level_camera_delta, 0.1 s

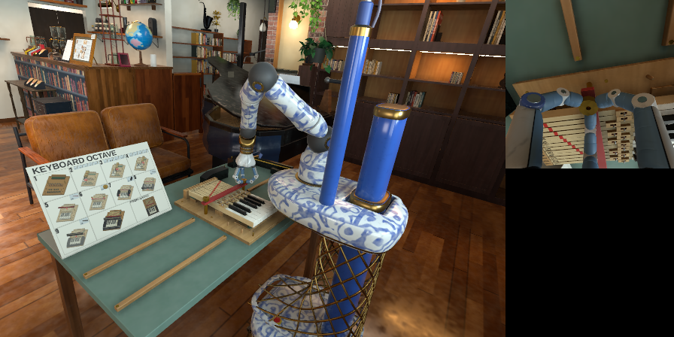R 3 572 1206, 0 100 1, 23 1 -97, 20, tips 0 -20 132, 14 9 132, -15 10 132. Base. Camera 650, 3 38 92, 100 -8 0

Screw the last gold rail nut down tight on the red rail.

R501499501500475499502t500498500i501499500m499501500
